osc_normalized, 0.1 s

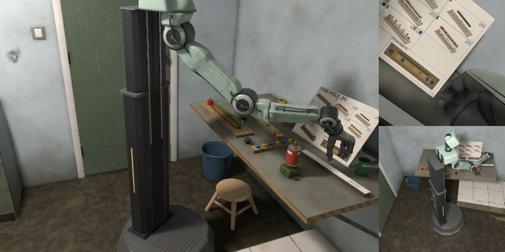R 773 258 96, 0 3 -100, 53 85 2, 47, tips 19 23 149, 30 90 150, 8 89 150, -13 48 80. Base. Camera 936 -1196 854, -50 75 -43, 83 56 2

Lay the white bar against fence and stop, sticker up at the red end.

[0.001, -0.003, -0.015, 0.000, 0.000, 0.000, 0.18, 0.000, 0.000, 0.000, 0.000, 0.000, 0.000, 0.000, 0.000, 0.000, 0.000, 0.000, 0.000, 0.000, 0.000, 0.000]
